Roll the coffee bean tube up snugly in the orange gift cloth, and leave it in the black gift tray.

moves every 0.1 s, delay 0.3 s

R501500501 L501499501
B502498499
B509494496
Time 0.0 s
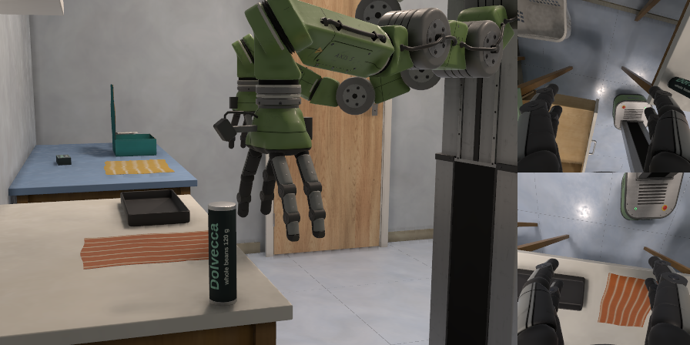C509 R493549670500600500544500410126t518426647i518574647m482574647r482426647e563514654 L507549456500600500456500590126t518574647i518426647m482426647r482574647e563487509

B517488493
R497501501 B526482489
B533476485
B540471482
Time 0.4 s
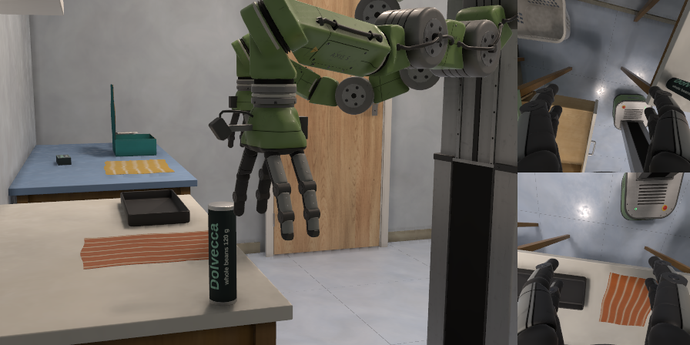C509 R491548672499600500543501410126t518426647i518574647m482574647r482426647e559514655 L502549458500600500457499590126t518574647i518426647m482426647r482574647e558487510

B545467481
B548464479
B550463478
B550463477
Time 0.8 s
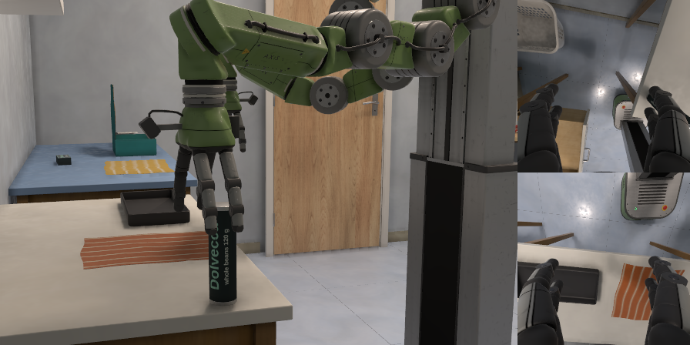C509 R472549682500600500538500408126t518426647i518574647m482574647r482426647e541514662 L473549468500600500462500592126t518574647i518426647m482426647r482574647e532487517

B550463478
B547465479
B544468481
B539472482
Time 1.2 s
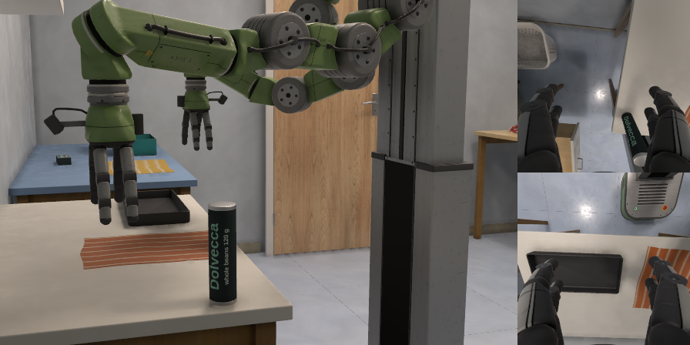C509 R448549699500600500531500405126t518426647i518574647m482574647r482426647e518514672 L433549485500600500469500595126t518574647i518426647m482426647r482574647e500487528

B533476485
B526481489
B517487493
B509494496
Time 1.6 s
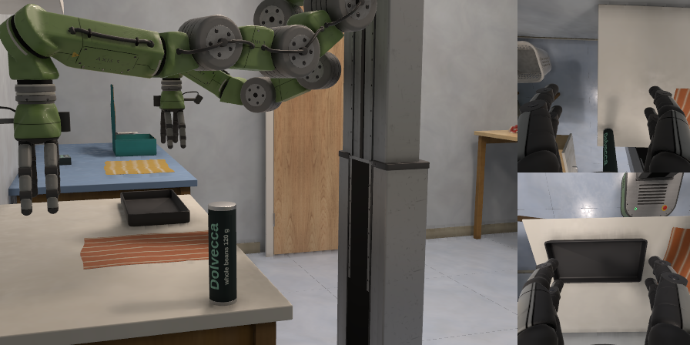C509 R432549711500600500526500404126t518426647i518574647m482574647r482426647e501514681 L406549498501600500473500596126t518574647i518426647m482426647r482574647e474487539

hold
hold
hold
hold
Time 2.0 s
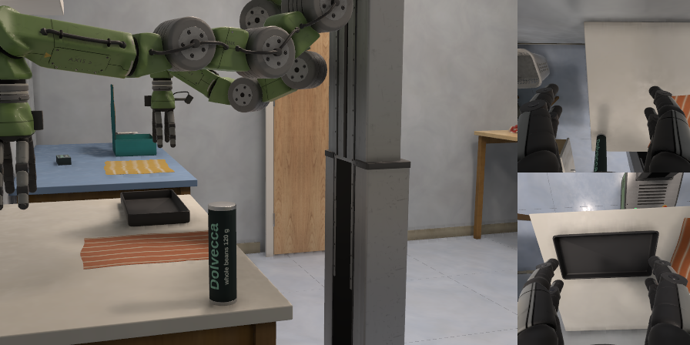C509 R429549714500600500525500403126t518426647i518574647m482574647r482426647e496514683 L401549501500600500474500597126t518574647i518426647m482426647r482574647e467487542

hold
hold
hold
hold
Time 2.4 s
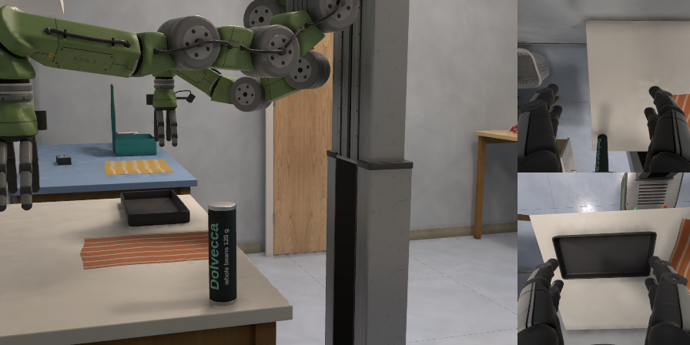C509 R430549713500600500526500403126t518426647i518574647m482574647r482426647e495514683 L402549500500600500474500597126t518574647i518426647m482426647r482574647e467487541

R503499500
R502499500 Lt500499500i500501500m500501500r500499500
R495502495500496500500t500506500i500494500m500494500r500506500 L508501505497496500500t500494500i500506500m500506500r500494500
R486506487500490500500t500512500i500489500m500489500r500511500 L518504513492489499500t500488500i500512500m500512500r500488500
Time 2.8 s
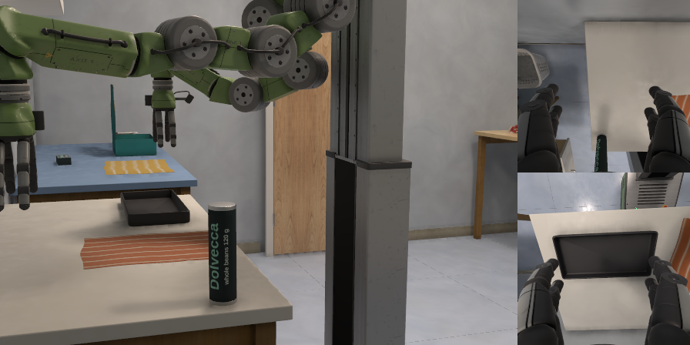C509 R430549713500600500526500403126t518426647i518574647m482574647r482426647e495514684 L402549501500600500474500597126t518574647i518426647m482426647r482574647e467487542

R480509482500485500500t500511500i500489500m500489500r500511500 L528507519488484498500t500489500i500512500m500512500r500488500
R475511478500481500500t500509499i500489499m500489499r500511499 L534507524484480499500t500491500i500511500m500511500r500489500
R473513474500478501500t500506500i500489500m500489500r500511500 L538508528482478499500t500494500i500511500m500511500r500489500
R474514472500476501500t500505500i500489500m500489500r500511500 L541508531481477500500t500495500i500511500m500511500r500489500
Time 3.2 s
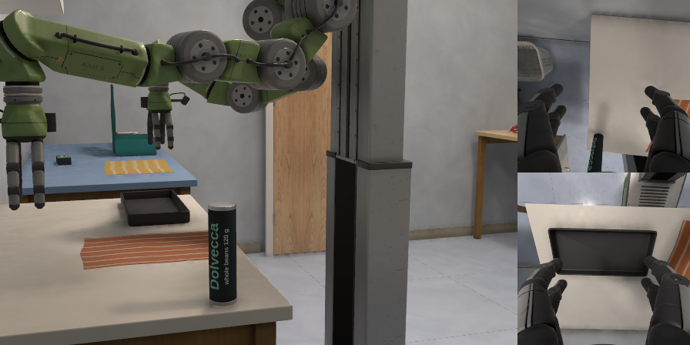C509 R424551708500600500538500407111t518437647i518564647m482564647r482436647e492516684 L408551505502600490461510592110t518563647i518437647m482437647r482563647e474497549

R476514470499474501500t500506500i500488500m500488500r500512500e483504496 L541508533480476502500t500495500i500504500m500504500r500496500
R479515471499474501500t500507500i500489500m500489500r500511500e487501495 L541508535480475504500t500493500i500504500m500504500r500496500
R484515472500474501500t500508500i500489500m500489500r500511500e491503494 L541508536479476505500t500498500i500501500m500501500r500499500
R490515474500474501500t500508500i500488500m500488500r500512500 L541508536478477507500t500494500i500518499m500518499r500482499
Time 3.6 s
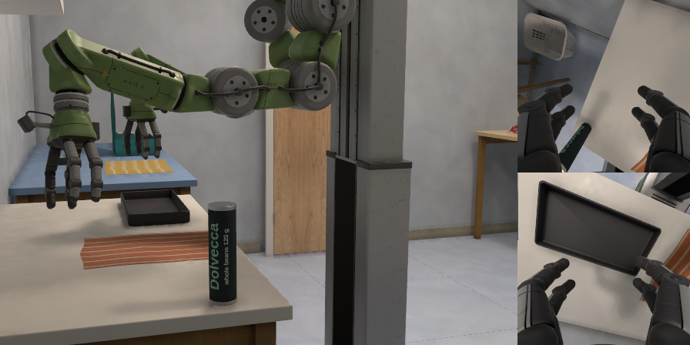C509 R413558696501600500568500426091t518444647i518551647m482551647r482449647e485518682 L425554517507593464434531568091t518556647i518448647m482448647r482552647e490513566

R495514476500474501500t500508500i500488500m500488500r500512500 L542508535478478508500t500501500i500502500m500502500r500498500
R501515477499475501500t500509500i500488500m500488500r500512500 L542509532478480510500t500498500i500503500m500503500r500497500
R506515478499475501500t500509500i500488500m500488500r500512500 L543511528477481511500t500499500i500493500m500493500r500507500
R512515480500475500500t500511500i500495500m500495500r500505500 L545514522477481512500
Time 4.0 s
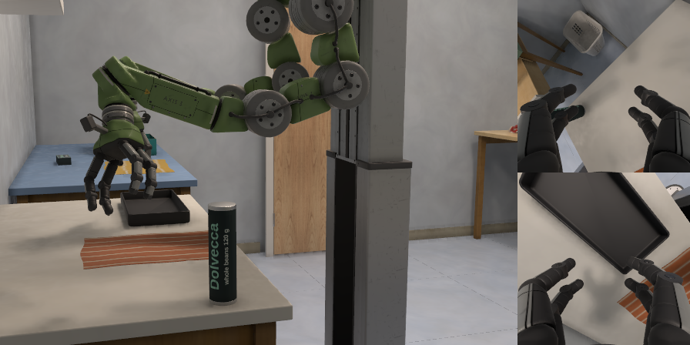C509 R407564685500600501591500458067t518454647i518537647m482537647r482463647e482520680 L442557532514579441413538530076t518550647i518458647m482458647r482542647e508523579

R516514481500475500500t500512500i500495500m500495500r500505500 L546517515477483514500
R518514482500475501500t500512500 L548521507477485515500
R519513484499477501500t500504499i500490498m500490498r500510498 L547522500477487515500
R516510487499482500500t500514495i500475491m500475491r500525491 L539520496481489512500
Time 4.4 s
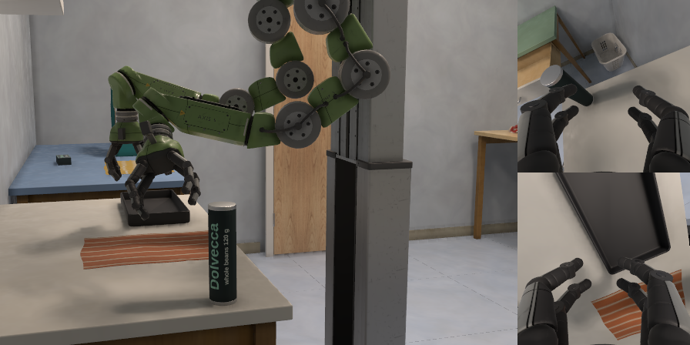C509 R413572675500600500600500499042t518469647i518527647m482527647r482473647e487523678 L463563541519556419403521492082t518550647i518452647m482452647r482548647e526529583

R512507491500488500500t500504499i500495499m500495499r500505499 L529515496487492509500
R506504496500494500500t500501501i500507502m500507502r500493502 L515508498493496505500
R502501499
Ri500509502m500509502r500491502 L501500500
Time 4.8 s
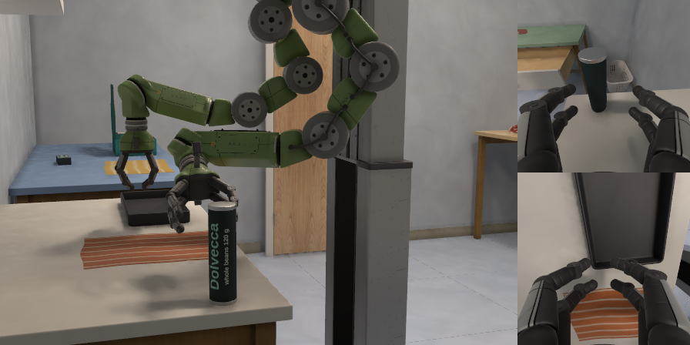C509 R419576670499600500597500523018t518479644i518513643m482513643r482487643e494525677 L478570540523538410403500475082t518550647i518451647m482451647r482549647e538533582

hold
hold
hold
R502499500
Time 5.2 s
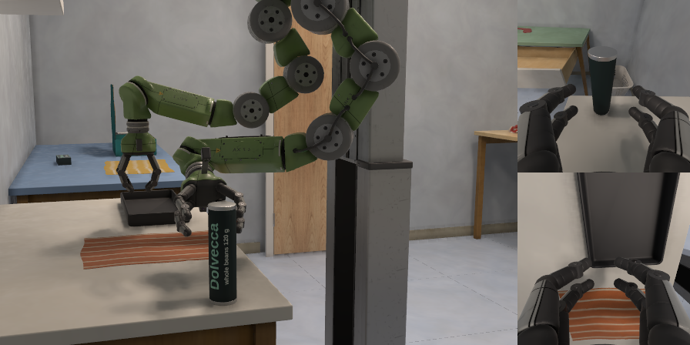C509 R418576670500600500597500524033t518475646i518525646m482525646r482475646e495525677 L478570540523538410403500475082t518550647i518451647m482451647r482549647e538534581

L502499500
hold
hold
L502501499t500498500i500501500m500501500r500499500
L506509489t500494500i500505500m500505500r500495500
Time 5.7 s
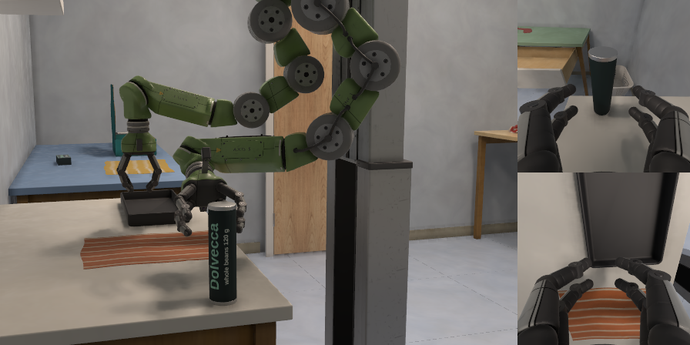C509 R419576670500600500597500523033t518475646i518525647m482525647r482475646e495525677 L479570540523538410403500475082t518550647i518451647m482451647r482549647e539533581

L509516479
L510517474i500505500m500505500r500495500
L509514474i500505500m500505500r500495500
L508511476t500498500i500505500m500505500r500495500
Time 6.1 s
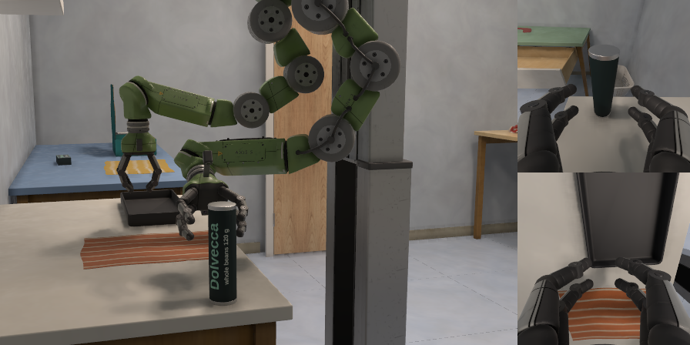C509 R419576670500600500597500523033t518475646i518525647m482525647r482475646e495525677 L481574535524538410403500475074t518545647i518455647m482455647r482545647e541535581

L506508480t500496500i500505500m500505500r500495500
R501499501 L504505488t500496500i500505500m500505500r500495500
Lt500495500i500505500m500505500r500495500
Lt500495500i500505500m500505500r500495500
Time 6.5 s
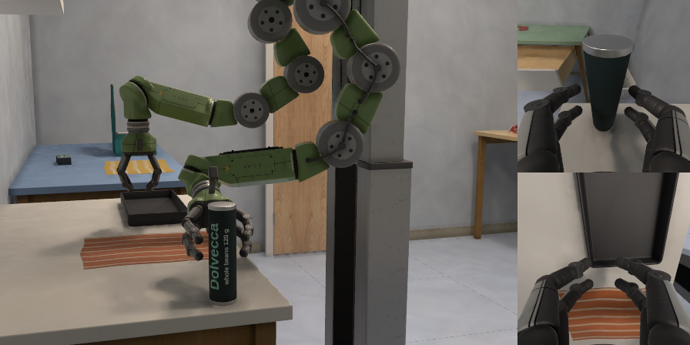C509 R419576670500600500597500523033t518475646i518525647m482525647r482475646e495525677 L484579525524538410403500474066t518542647i518460647m482460647r482540647e544538583

Lt500495500i500505500m500505500r500495500
Lt500495500i500505500m500505500r500495500
Lt500494500i500505500m500505500r500495500
Lt500494500i500505500m500505500r500495500
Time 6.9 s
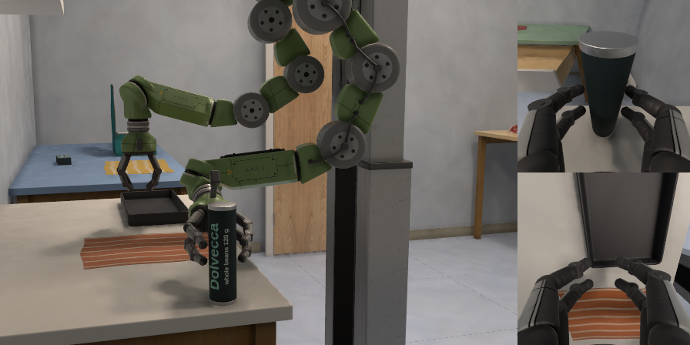C509 R419576670500600500597500523033t518475646i518525647m482525647r482475646e495525677 L484579524523538410403500475053t518536647i518466647m482466647r482534647e544538583

Lt500494500i500505500m500505500r500500499
Lt500498499i500502499m500502499r500498499
Lt500493498i500510498m500509498r500490498
Lt500488496i500517495m500517495r500482496
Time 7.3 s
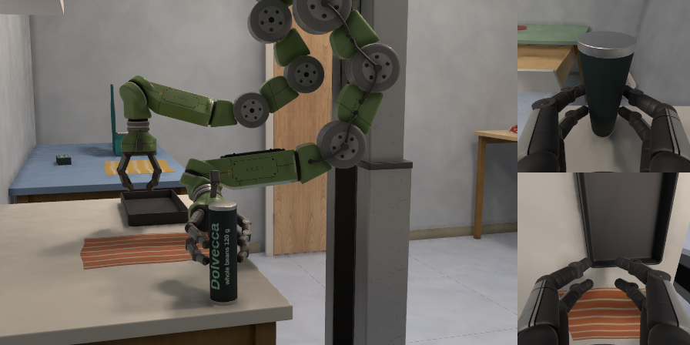C509 R419576670500600500597500523033t518475646i518525647m482525647r482475646e495525677 L484579524523538410403500475046t518531647i518470647m482470647r482531646e544538583

Lt500484496i500521494m500521494r500479495
hold
Lt500486496
hold
hold
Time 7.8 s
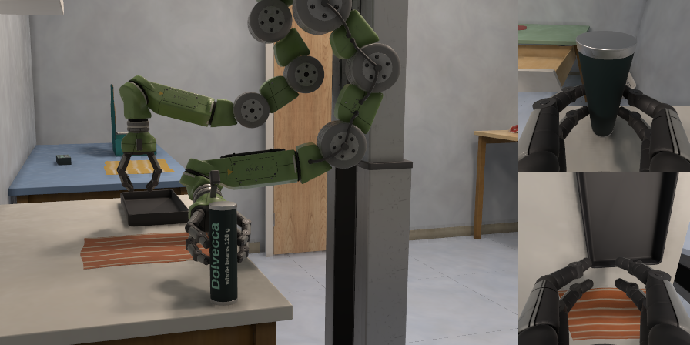C509 R419576670500600500597500523033t518475646i518525647m482525647r482475646e495525677 L484579524523538410403500475042t518529646i518471646m482471646r482529646e544538583

L500483503501500500500
L497469509505500501500
L489474526513500504500
L482489543521500506500
L477498551526500506500
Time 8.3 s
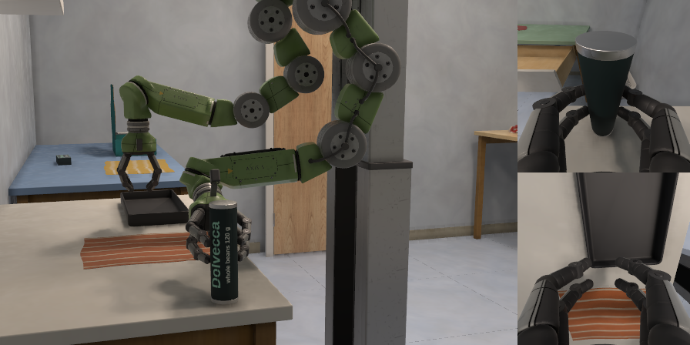C509 R419576670500600500597500523033t518475646i518525647m482525647r482475646e495525677 L483573526523541412403500475042t518529646i518471646m482471646r482528646e545536583

L476502552527500506500
L476504552528500507500
L477504552528500507500
L478504552528500507500
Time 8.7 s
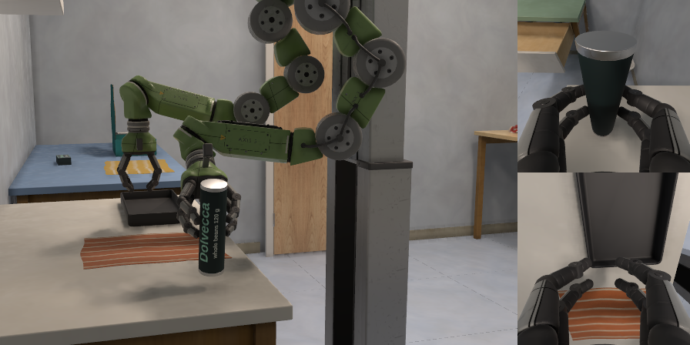C509 R419576670500600500597500523033t518475646i518525647m482525647r482475646e495525677 L475572543518566428403500475042t518529646i518471646m482471646r482528646e539532582

L478505551528500507500e485498502
L478504551527500507500
L477504551527499507500
L477506551528500507500
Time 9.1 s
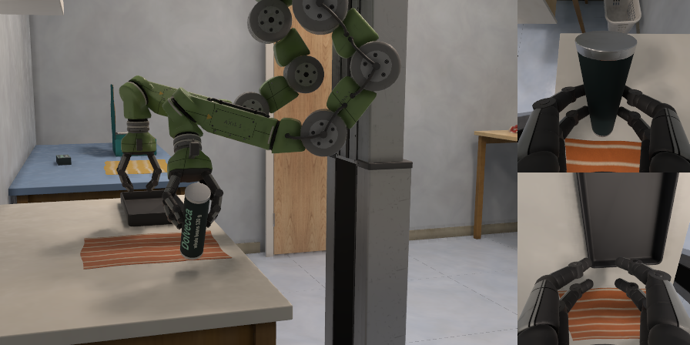C509 R419576670500600500597500523033t518475646i518525647m482525647r482475646e495524677 L464575569509593464403500475042t518529646i518471646m482471646r482528646e533531582

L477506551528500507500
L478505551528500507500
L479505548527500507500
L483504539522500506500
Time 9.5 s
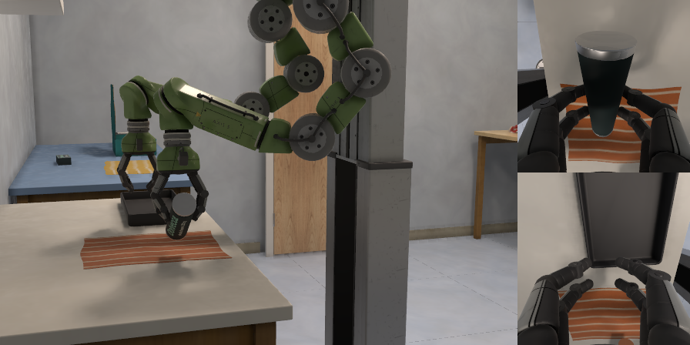C509 R419576670500600500597500523033t518475646i518525647m482525647r482475646e495524677 L454578589501600498403500475042t518529646i518471646m482471646r482528646e527537583

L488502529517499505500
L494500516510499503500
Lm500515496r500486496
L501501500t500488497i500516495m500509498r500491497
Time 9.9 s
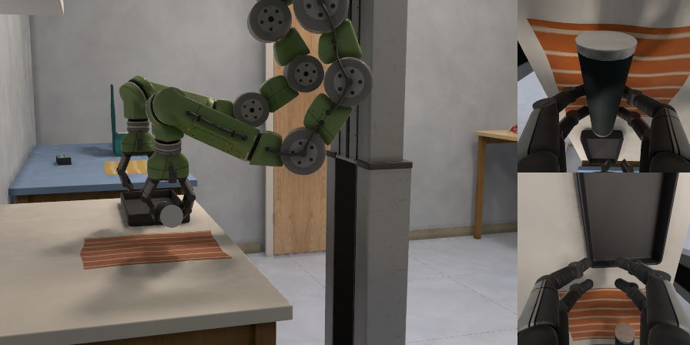C509 R419576670500600500597500523033t518475646i518525647m482525647r482475646e495524677 L445580610492594533403500475043t518529646i518470646m482474645r482526646e524543583

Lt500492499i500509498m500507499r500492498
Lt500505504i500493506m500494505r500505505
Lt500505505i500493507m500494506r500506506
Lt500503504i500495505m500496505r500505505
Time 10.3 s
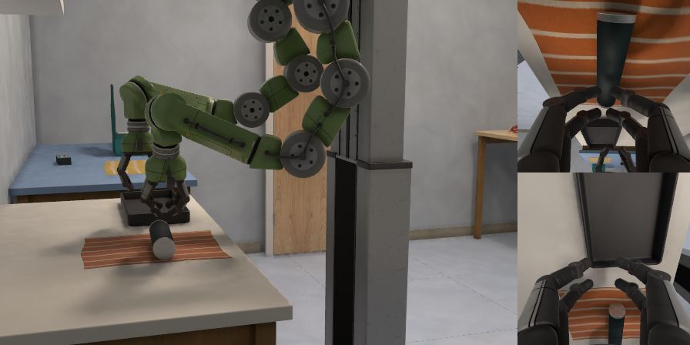C509 R419576670500600500597500523033t518475646i518525647m482525647r482475646e495524677 L445580611491593536403500475005t518513642i518492640m482492641r482509641e524543583

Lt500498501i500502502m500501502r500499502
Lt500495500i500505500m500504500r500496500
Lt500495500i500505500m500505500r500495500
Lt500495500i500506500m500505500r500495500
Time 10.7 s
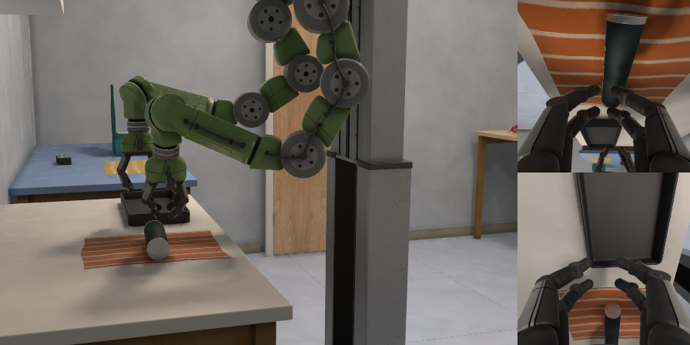C509 R419576670500600500597500523033t518475646i518525647m482525647r482475646e495524677 L445580611491593536403500475012t518516647i518488647m482488647r482513647e524543583

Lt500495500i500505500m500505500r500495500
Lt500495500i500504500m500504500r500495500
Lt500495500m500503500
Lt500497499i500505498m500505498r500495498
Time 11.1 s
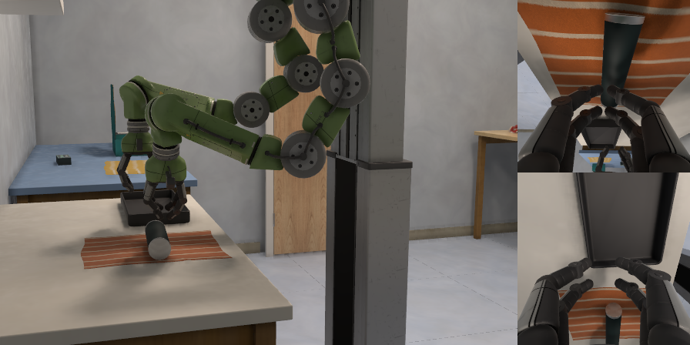C509 R419576670500600500597500523033t518475646i518525647m482525647r482475646e495524677 L445580611491593536403500475002t518510647i518493647m482492647r482508647e524543583

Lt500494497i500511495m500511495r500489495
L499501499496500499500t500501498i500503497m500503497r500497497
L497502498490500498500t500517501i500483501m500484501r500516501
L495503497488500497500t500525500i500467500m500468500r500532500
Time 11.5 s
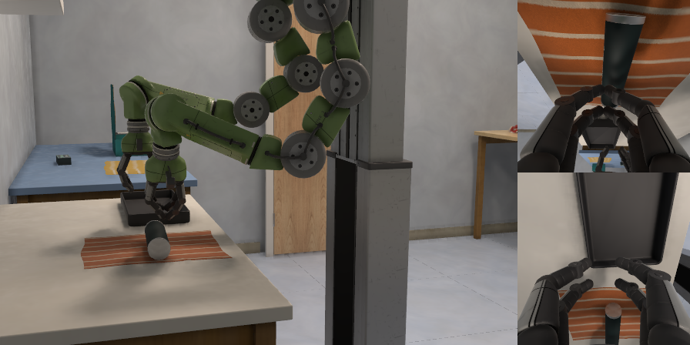C509 R419576670500600500597500523033t518475646i518525647m482525647r482475646e495524677 L445580611491593536403500475000t518507647i518495647m482494647r482506647e524543583

L495504497487500497500t500530500i500466500m500467500r500533500
L495504497487500497500
L495503497487500497500i500489499
L495503497488500497500
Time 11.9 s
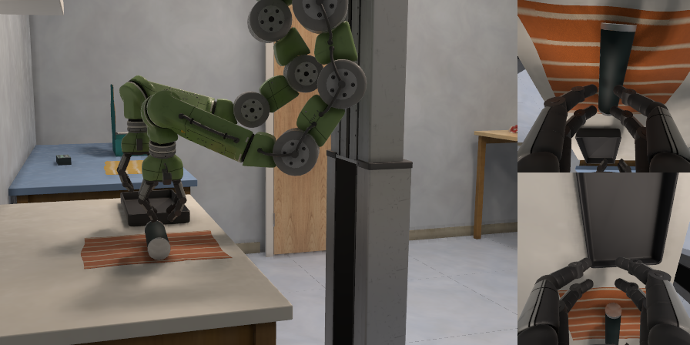C509 R419576670500600500597500523033t518475646i518525647m482525647r482475646e495524677 L443582609495598521403500475045t518531647i518470647m482470648r482530647e519541585

L496503497489500498500
L498502498492500499500
hold
hold
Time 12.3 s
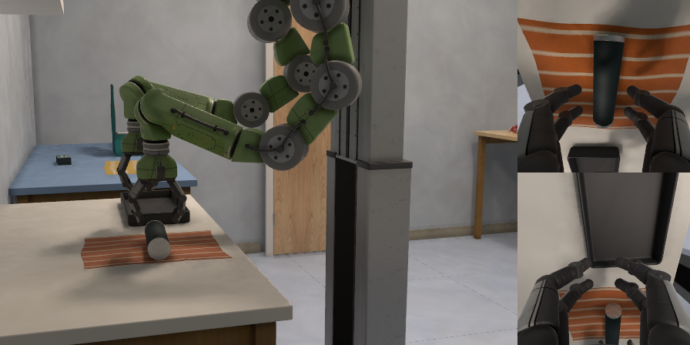C509 R419576670500600500597500523033t518475646i518525647m482525647r482475646e495524677 L440584608499600503403500475065t518541646i518460646m482459647r482541646e513539587

hold
L501514500500501500500
L501527500500502500500
L501530501500502500500
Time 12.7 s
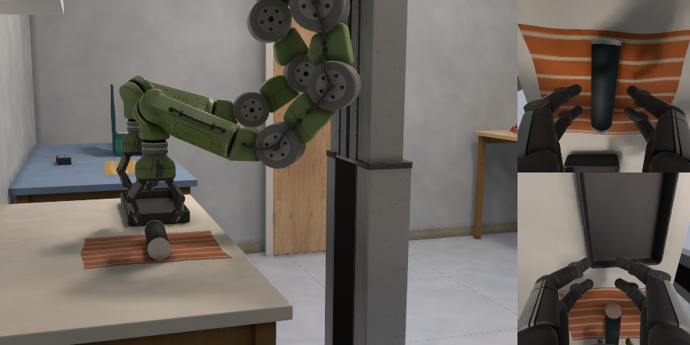C509 R419576670500600500597500523033t518475646i518525647m482525647r482475646e495524677 L440584607499600500403499475066t518541646i518459646m482459647r482541646e513539588

L500525501
L501516500
hold
hold
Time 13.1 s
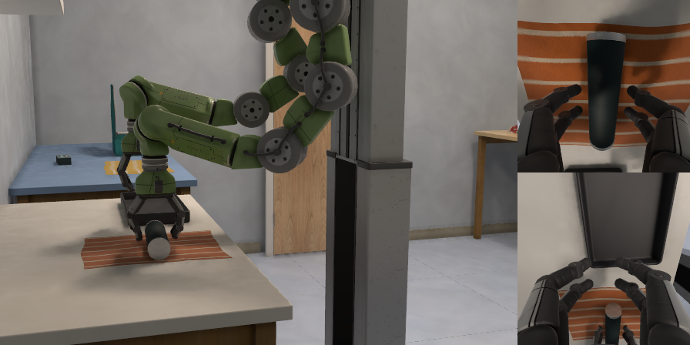C509 R419576670500600500597500523033t518475646i518525647m482525647r482475646e495524677 L440596608500600500403500477066t518541646i518459646m482459647r482541646e514542588

L501499500500501500500
hold
hold
Lt500497500i500503500m500503500r500497500
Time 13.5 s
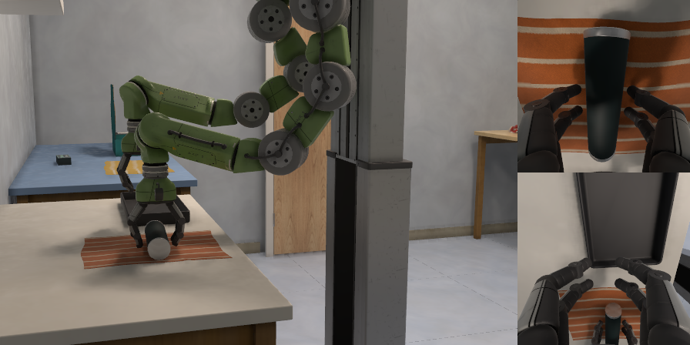C509 R419576670500600500597500523033t518475646i518525647m482525647r482475646e495524677 L440597608500600500403500478066t518541646i518459646m482459647r482541646e514542588

Lt500495500i500505500m500505500r500495500
Lt500495500m500505500r500495500
Lt500495500i500505500m500505500r500495500
Lt500495500i500505500m500505500r500495500
Lt500495500i500505500m500505500r500495500
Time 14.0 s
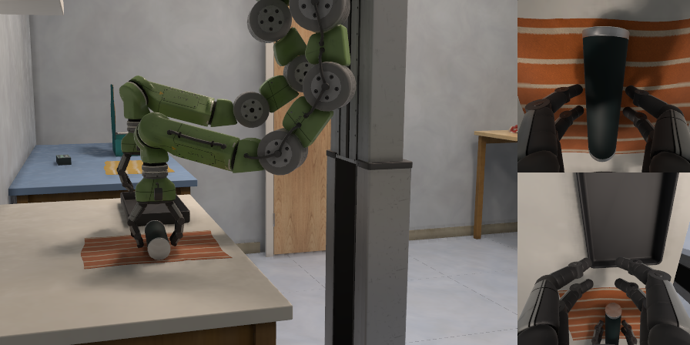C509 R419576670500600500597500523033t518475646i518525647m482525647r482475646e495524677 L440597608500600500402500478057t518536646i518464646m482463647r482537646e514542588

Lt500495500i500505500m500505500r500495500
Lt500495500i500505500m500505500r500495500
Lt500501500i500500501m500505500r500495500
Lt500497499i500505499m500505499r500496499
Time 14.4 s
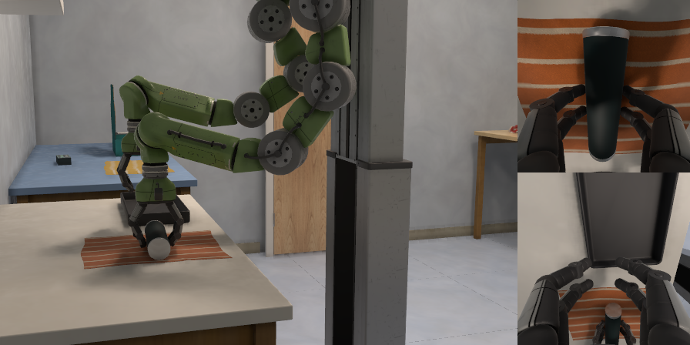C509 R419576670500600500597500523033t518475646i518525647m482525647r482475646e495524677 L440597608500600500402500478046t518531647i518468646m482468647r482531647e514542588

Lt500491498i500513497m500512497r500488497
Lt500485496i500520494m500519494r500481494
Li500520494m500520494r500480494
hold
Li500519495r500481495
hold
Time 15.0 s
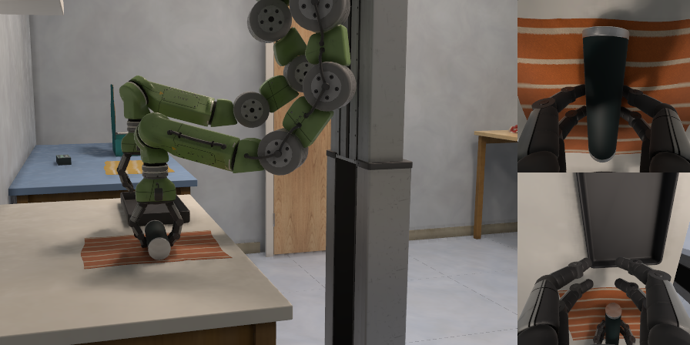C509 R419576670500600500597500523033t518475646i518525647m482525647r482475646e495524677 L440597608500600500402500478042t518529646i518471646m482471646r482529646e514542588

hold
hold
hold
L501498499
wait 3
L504491505
L507485511500499500500
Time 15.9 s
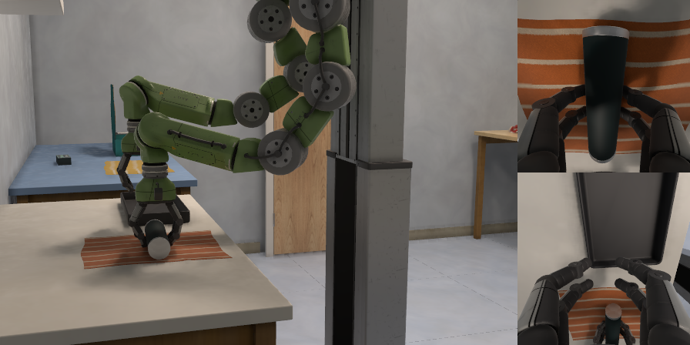C509 R419576670500600500597500523033t518475646i518525647m482525647r482475646e495524677 L440597608500600500402500478042t518529646i518471646m482471646r482529646e514542588

L509490515500498500500
L510499515500498500500
L507506510
L503510504501499500500
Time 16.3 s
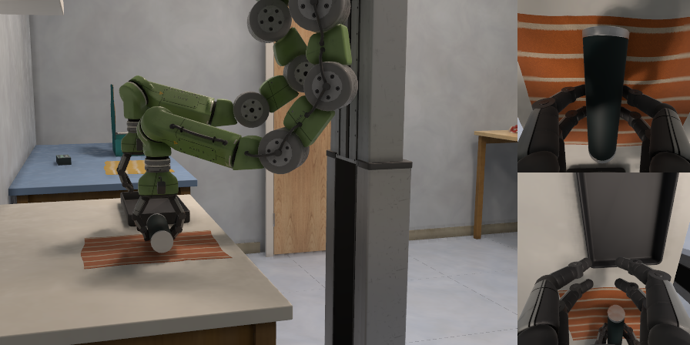C509 R419576670500600500597500523033t518475646i518525647m482525647r482475646e495524677 L443593613500600500403500476042t518529646i518471646m482471646r482529646e515542588

L501507501
L501502500
hold
hold
